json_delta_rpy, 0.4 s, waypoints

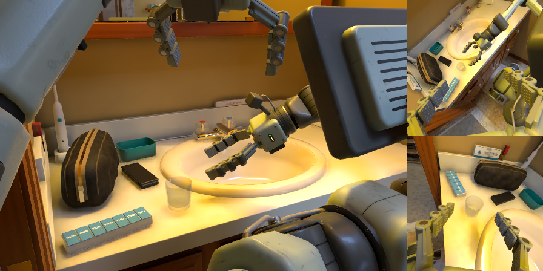R 440 135 110, 37 76 -53, 91 -41 5, 92. L 241 221 342, 55 -41 -73, -64 -76 -6, 116. Camera -148 430 397, 86 -40 -33, -43 -90 0

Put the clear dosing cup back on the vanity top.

{"right": {"position": {"x": -2.6, "y": -6.4, "z": 9.9}, "rotation": {"roll": -0.2, "pitch": 0.1, "yaw": 0.1}}, "left": {"position": {"x": 0.1, "y": 0.0, "z": 0.1}, "rotation": {"roll": 0.1, "pitch": 0.0, "yaw": 0.0}}}
